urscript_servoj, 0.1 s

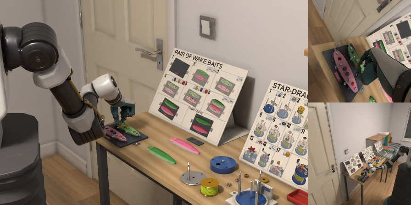R joints 19 20 74 -6 -64 32, 516 -457 48, -6 -9 -99, 82 -57 0, 0, tips 18 35 106, 19 56 108, 6 44 68, -10 41 60, -21 40 55. Torso joints 443. Base. Camera -1195 -222 837, 91 -19 -38, -21 -98 -2
servoj([0.3250, 0.3482, 1.2902, -0.1005, -1.1206, 0.5630])
rq_move(254)
set_thumb([0.018, 0.035, 0.106])
set_index([0.019, 0.056, 0.108])
set_middle([0.006, 0.044, 0.068])
set_ring([-0.010, 0.041, 0.060])
set_little([-0.021, 0.040, 0.055])
set_torso([0.443])
set_base([0.000, 0.000, 0.0000])

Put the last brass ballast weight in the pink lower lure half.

servoj([0.4119, 0.2248, 1.1823, -0.2667, -1.1181, 0.5759])
set_thumb([0.018, 0.037, 0.105])
set_index([0.019, 0.054, 0.107])
set_base([0.000, 0.000, 0.0003])
